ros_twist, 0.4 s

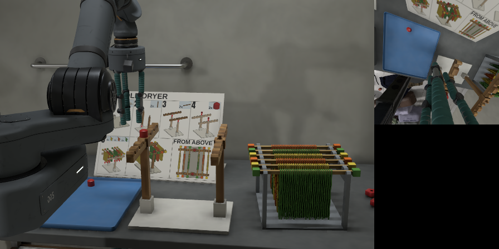R 136 545 252, 0 0 -100, 50 87 0, 36. Base. Camera 504 -713 581, -16 95 -26, 99 16 -2

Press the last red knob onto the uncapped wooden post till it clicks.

twist: {linear: {x: -0.172, y: 0.091, z: -0.111}, angular: {x: 0.00, y: 0.00, z: 0.00}}
gripper: {position: 0.036}
cmd_vel: {linear: {x: 0.000, y: 0.000}, angular: {z: 0.000}}
